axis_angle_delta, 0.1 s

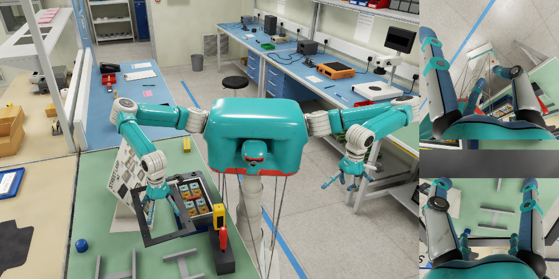R 423 -349 252, 0 -1 -100, 96 -29 0, 126, tips 0 -78 119, 77 0 122, 0 77 122, -77 0 122. L 302 340 310, -1 0 -100, 94 34 -1, 22, tips 0 18 123, 95 0 110, 0 -18 124, -96 0 108. Base. Camera 1231 -52 1071, -84 -11 -53, -11 99 -3

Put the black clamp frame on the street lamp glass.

right position: -2.3 2.9 0.2; rotation: 0.05 0.00 1.00 11.0; gripper: 12.6; thumb: 0.0 -0.9 -0.5; index: 1.9 0.0 -2.1; middle: 0.0 1.9 -2.1; ring: -1.9 0.0 -2.1
left position: 0.0 0.0 0.0; gripper: 2.2; thumb: 0.0 -0.1 0.0; index: 0.2 0.0 -0.2; middle: 0.0 0.0 0.0; ring: 0.1 0.0 0.1
base: 0.0 0.0 0.0
